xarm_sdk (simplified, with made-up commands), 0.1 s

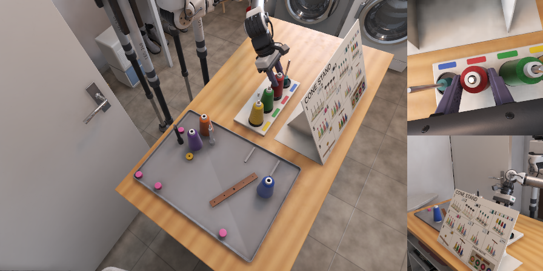R 638 160 115, 48 16 -86, 31 -95 0, 41. Base. Camera 1020 -397 820, -45 23 -86, 60 79 -11
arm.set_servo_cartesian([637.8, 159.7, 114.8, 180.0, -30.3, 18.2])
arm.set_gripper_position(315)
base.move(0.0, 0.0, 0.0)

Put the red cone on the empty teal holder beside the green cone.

arm.set_servo_cartesian([636.8, 159.5, 108.8, 180.0, -30.2, 18.1])
arm.set_gripper_position(431)
base.move(-0.1, 0.0, 0.0)
